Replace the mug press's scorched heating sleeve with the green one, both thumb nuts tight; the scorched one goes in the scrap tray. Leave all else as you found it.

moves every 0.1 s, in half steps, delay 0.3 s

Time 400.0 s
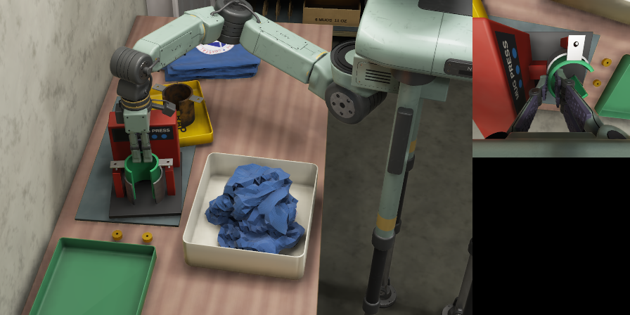C544 R436814584499600498503498400012e487772658

hold
R500502500
hold
R498504500500500500500
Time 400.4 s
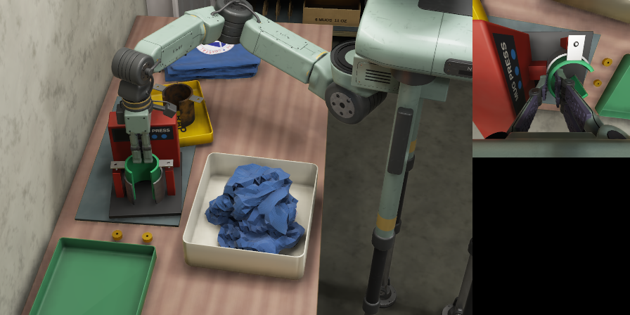C544 R436814584498600499503499400012e488772658

hold
R498502500500498500500
hold
hold
hold
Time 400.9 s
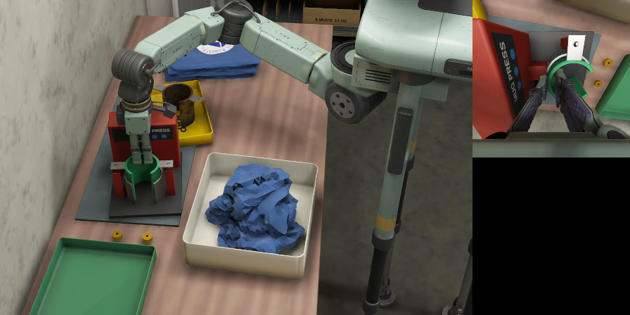C544 R436815584499600499503499400012e487772658

R498500502
R500504500
R500506500
R500508500
R498508500
R498508500
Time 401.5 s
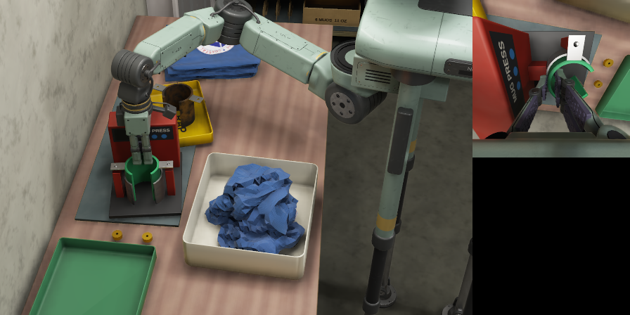C544 R436815584498600499504499400012e487772658

hold
R500502502
hold
R500500500500500500500
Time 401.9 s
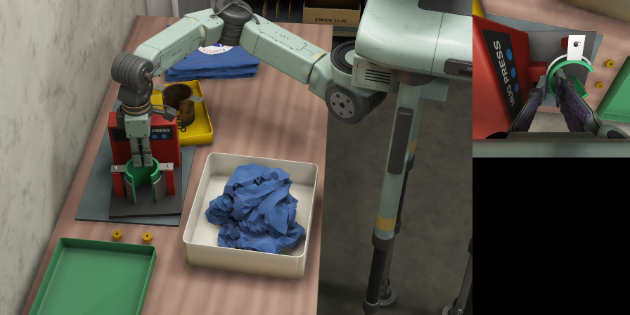C544 R436817584499600499504499400012e487773658

hold
hold
hold
hold
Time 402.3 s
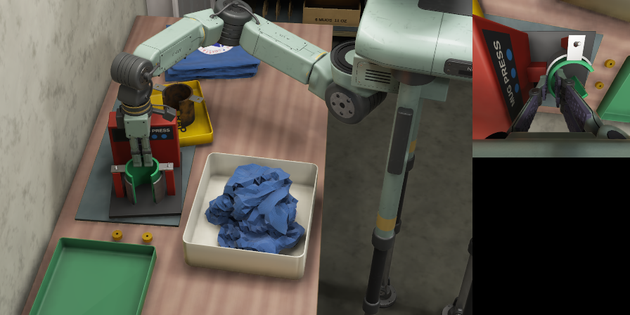C544 R436817584499600499504499400012e487773658

hold
R500500500500500502515
hold
hold
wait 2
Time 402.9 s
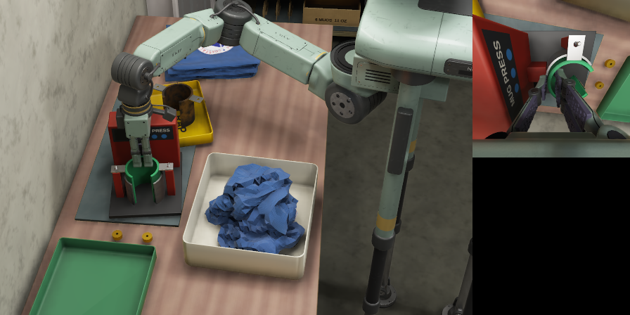C544 R436817584499600499504499400020e487773658

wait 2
R500486500
R500464500e506472498
R501454490500496500500e507450490
R502458474500490500509e499454478
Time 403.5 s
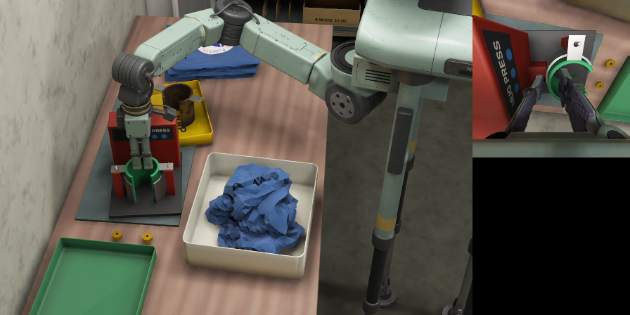C544 R436816584499600499504499400027e487773658

R503472456500480500500e486476467
R505488446500472500500e480494463
R506498436500464500500
R508506425500458500500
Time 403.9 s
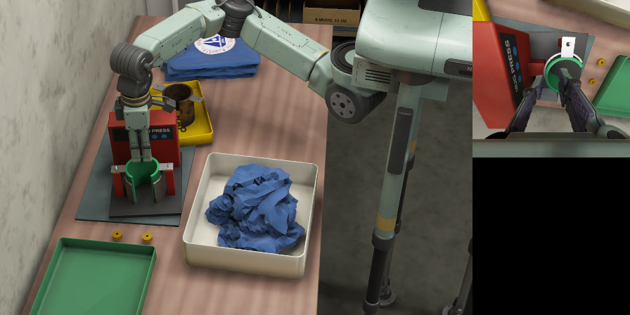C544 R436807579498600499512499401032e487764653

R507516415500456500500
R509528405500454500500
R509546405500454500500
R507562419502458500500
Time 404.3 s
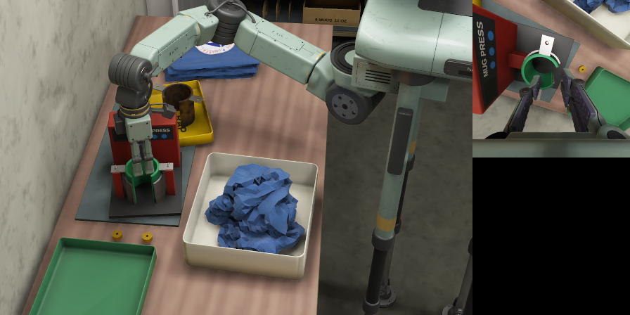C544 R438808564499600499540499408036e481765642

R507572440500456500500
R504574462500456500500
R501564484500462502500
R500552492500470502500
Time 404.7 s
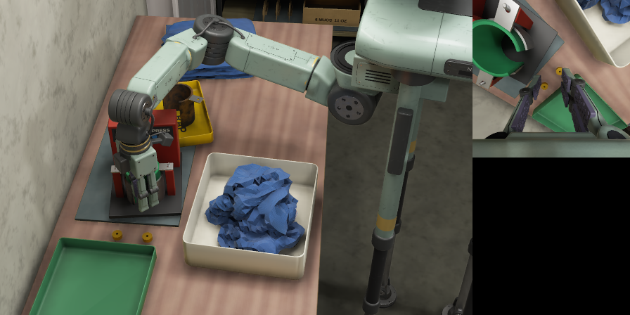C544 R439819547500600500565500424036e474772629

R500536498498480500500
R500520500498490500500
R500508502
hold
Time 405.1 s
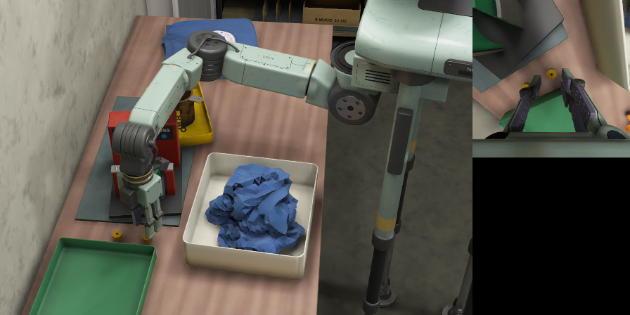C544 R439832544500600500583500444036e473778628

hold
hold
hold
hold
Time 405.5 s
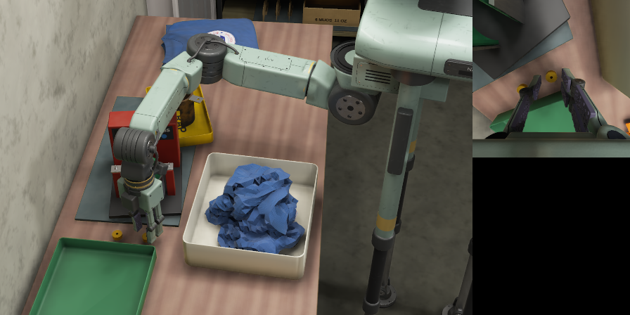C544 R439833544500600499584500445036e473779628

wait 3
R500508498
R500514498502500500500
R500518500
R498516500
R498514500
R500510500
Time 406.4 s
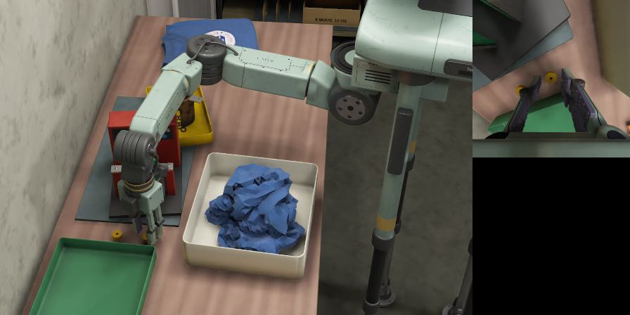C544 R439836544500600500584500445036e473780628

R500506500
hold
R500502500
R502500500500500500477
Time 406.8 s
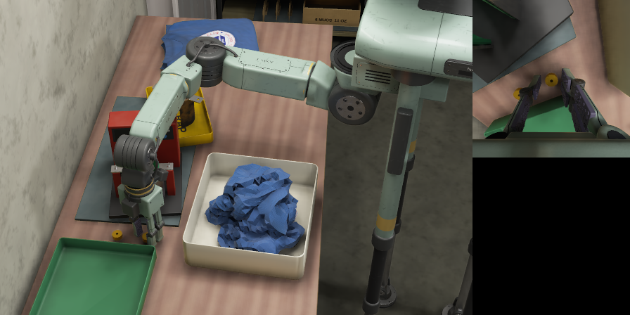C544 R439838544500600500584500445036e472781628

hold
R500500500
hold
hold
hold
